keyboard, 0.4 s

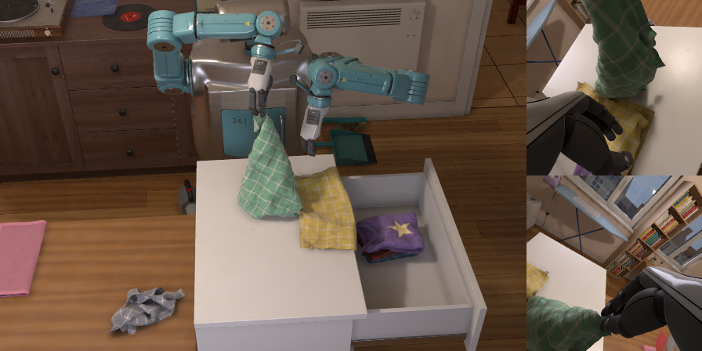R -27 1107 1569, -3 100 -8, -33 -9 -94, 0, tips 14 38 125, 22 51 126, 5 50 126. L 114 1258 1619, 11 93 35, 28 -37 89, 27, tips 15 -24 124, 21 -66 125, 5 -67 125. Base. Camera 1600, -1 65 76, 100 2 0

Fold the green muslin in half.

R> d5 e2 L> a21 f2 w3 k1 q14 j1 x1
